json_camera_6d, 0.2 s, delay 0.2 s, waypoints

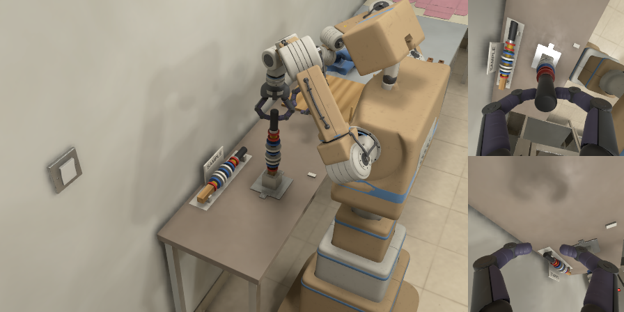R 250 -179 1980, -36 82 45, 43 57 -70, 41, tips 0 -29 130, 0 28 130. L 133 -119 1674, 2 77 64, 99 5 -10, 22, tips 0 19 130, 0 -19 130. Base. Camera 1275, -2 -77 -64
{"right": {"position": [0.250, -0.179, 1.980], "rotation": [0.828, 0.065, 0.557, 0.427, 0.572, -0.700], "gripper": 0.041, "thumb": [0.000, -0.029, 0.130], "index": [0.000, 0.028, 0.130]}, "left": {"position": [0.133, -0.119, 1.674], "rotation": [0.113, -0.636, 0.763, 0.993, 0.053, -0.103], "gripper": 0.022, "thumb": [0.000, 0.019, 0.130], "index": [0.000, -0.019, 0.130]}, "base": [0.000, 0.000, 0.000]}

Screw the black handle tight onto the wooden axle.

{"right": {"position": [0.250, -0.179, 1.981], "rotation": [0.828, 0.065, 0.558, 0.427, 0.572, -0.701], "gripper": 0.041, "thumb": [0.000, -0.029, 0.130], "index": [0.000, 0.028, 0.130]}, "left": {"position": [0.134, -0.120, 1.674], "rotation": [0.118, -0.635, 0.763, 0.993, 0.057, -0.107], "gripper": 0.037, "thumb": [0.000, 0.030, 0.131], "index": [0.000, -0.030, 0.131]}, "base": [0.000, 0.000, 0.000]}
